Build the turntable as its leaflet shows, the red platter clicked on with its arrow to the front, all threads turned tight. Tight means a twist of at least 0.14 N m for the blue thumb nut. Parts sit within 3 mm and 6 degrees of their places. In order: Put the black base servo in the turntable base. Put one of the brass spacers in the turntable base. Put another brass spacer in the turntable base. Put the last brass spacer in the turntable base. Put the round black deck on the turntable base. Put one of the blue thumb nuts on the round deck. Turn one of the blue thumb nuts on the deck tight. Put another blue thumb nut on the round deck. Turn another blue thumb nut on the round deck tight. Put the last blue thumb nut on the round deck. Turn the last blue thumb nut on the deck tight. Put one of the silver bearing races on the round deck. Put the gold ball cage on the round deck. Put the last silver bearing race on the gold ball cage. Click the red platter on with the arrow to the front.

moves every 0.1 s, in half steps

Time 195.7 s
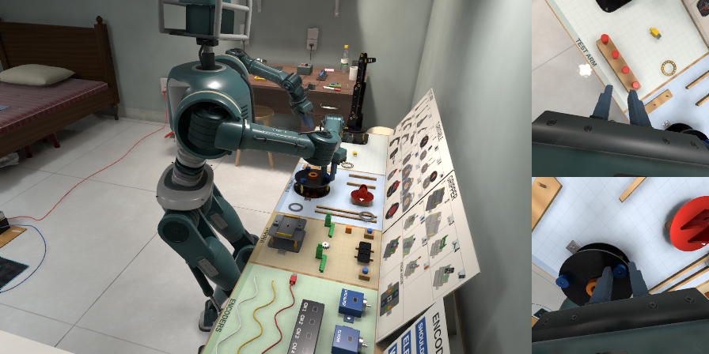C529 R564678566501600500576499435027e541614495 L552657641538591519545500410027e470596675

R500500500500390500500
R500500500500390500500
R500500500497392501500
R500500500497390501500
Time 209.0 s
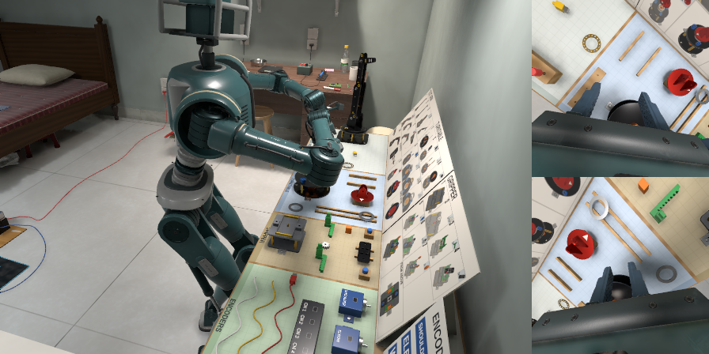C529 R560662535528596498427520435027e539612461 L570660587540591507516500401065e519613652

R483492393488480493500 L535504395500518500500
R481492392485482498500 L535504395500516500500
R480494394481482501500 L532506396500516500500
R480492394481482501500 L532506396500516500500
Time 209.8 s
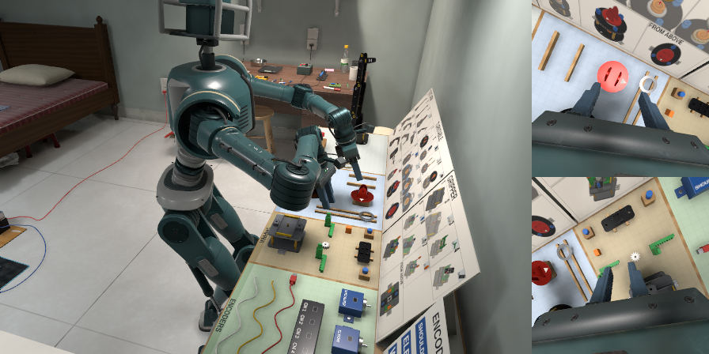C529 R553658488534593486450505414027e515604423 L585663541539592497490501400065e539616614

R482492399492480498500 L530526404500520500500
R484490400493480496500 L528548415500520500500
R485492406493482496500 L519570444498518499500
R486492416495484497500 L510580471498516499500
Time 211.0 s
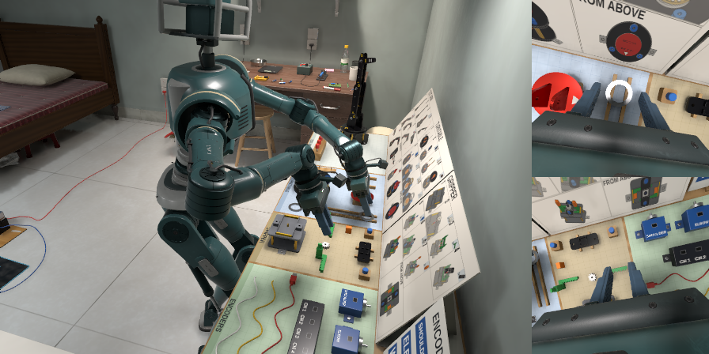C529 R547655456541590487469500405027e477597406 L592683521538592489470501405065e538624595

L504532498
L501532498
L500524500
L500514500
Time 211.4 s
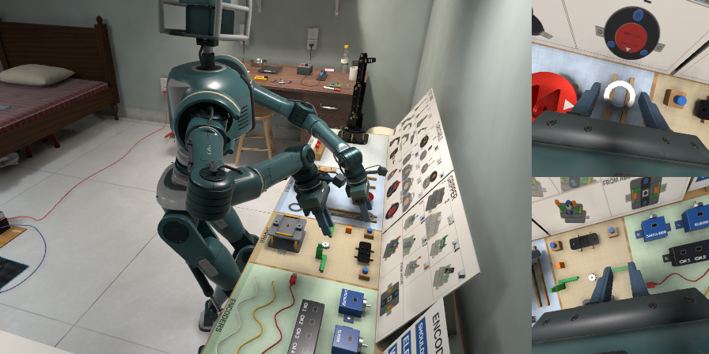C529 R547656456541590487469500405027e477597406 L592689521538592489470501405065e537627594

hold
hold
L500498500500500500476
hold
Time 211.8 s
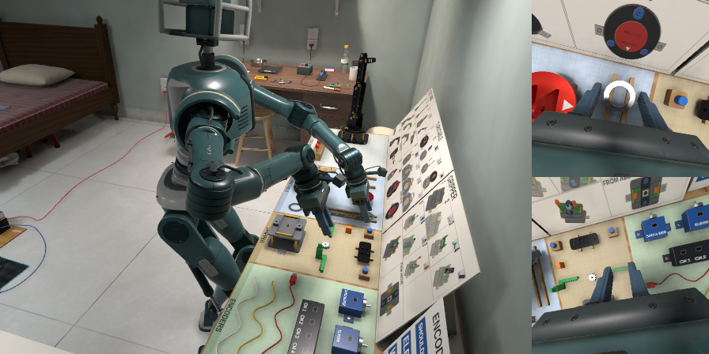C529 R547656456541590487469500405027e477597406 L592690521538592489470501405058e537627593

hold
hold
hold
hold
L500478500
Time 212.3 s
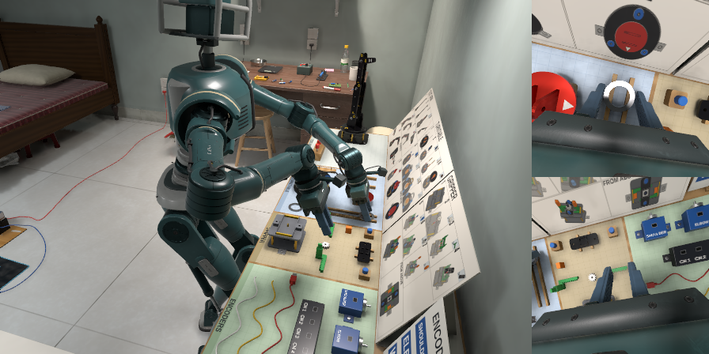C529 R547656456541590487469500405027e477597406 L592689521538592489470501405051e537627593

L500452500
L498426503
L492416509
L474426529
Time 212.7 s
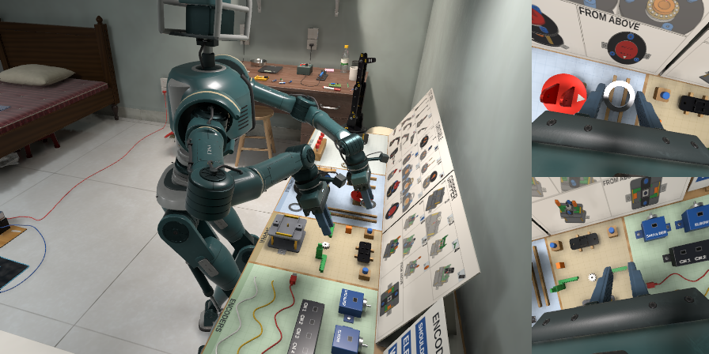C529 R547656456541590487469500405027e477597406 L591675522538592489470501405051e540621597

L455450555
R500500500 L443474571
L437492577
L433502579
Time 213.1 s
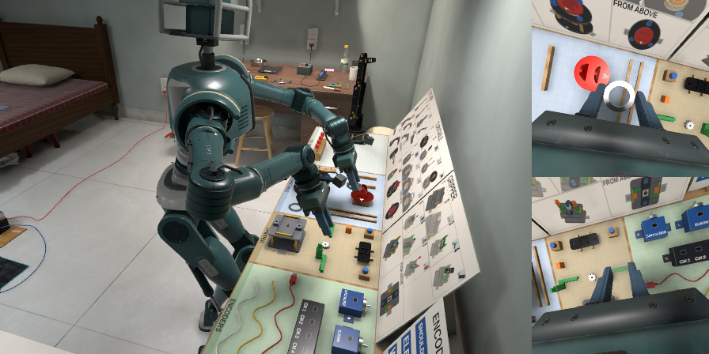C529 R547656456541590487469500405027e477597406 L579668536538592488470501405051e538619615

L433504579e472498588
L432504578
L432502578
L432504578
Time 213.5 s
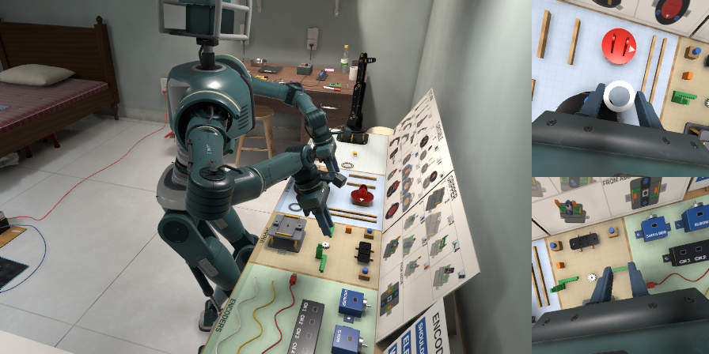C529 R547656456541590487469500405027e477597406 L565668553538592488470500405051e531619634

L434506578
L441514570
L450524559
L470532536
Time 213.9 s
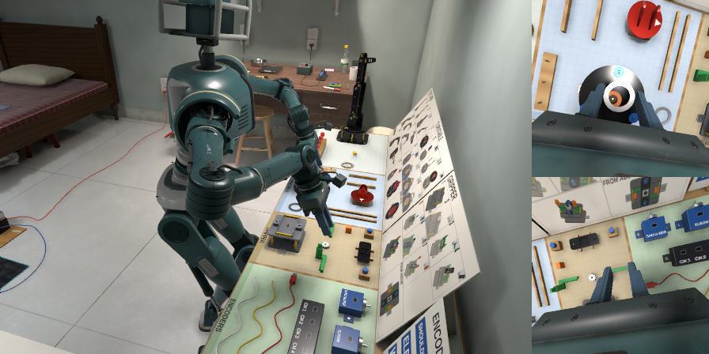C529 R547656456541590487469500405027e477597406 L552670568537592488470500405051e520619649

L489532515
L498520503
hold
hold
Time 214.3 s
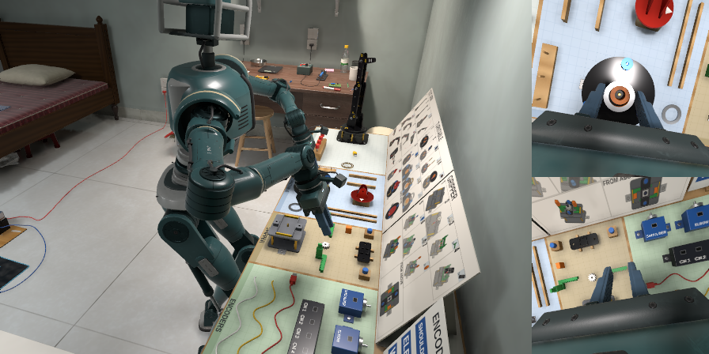C529 R547656456541590487469500405027e477597406 L550675570537592489470500405051e517621651

L501504498
L502508497
L502508497
L501506498
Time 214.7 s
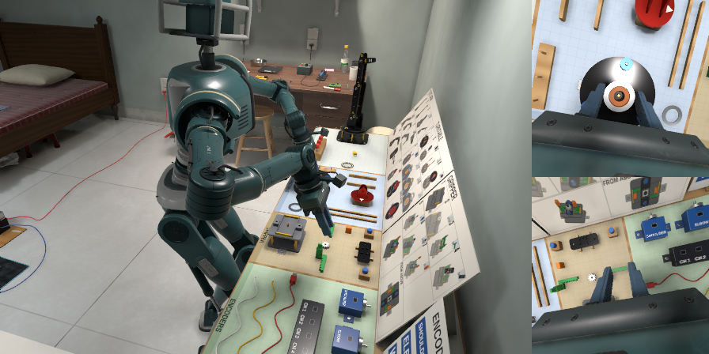C529 R547656456541590487469500405027e477597406 L551676569537592489470500405051e518621650

L500506500
L500504500
L500502500
hold
hold
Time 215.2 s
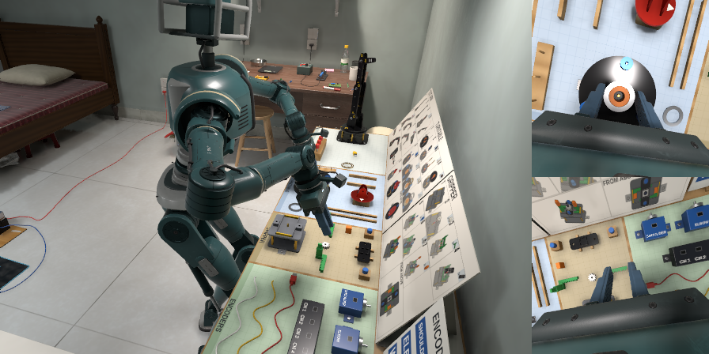C529 R547656456541590487469500405027e477597406 L551677569537592488470500405051e517622650

L500508500
L500516500
L500512500
hold
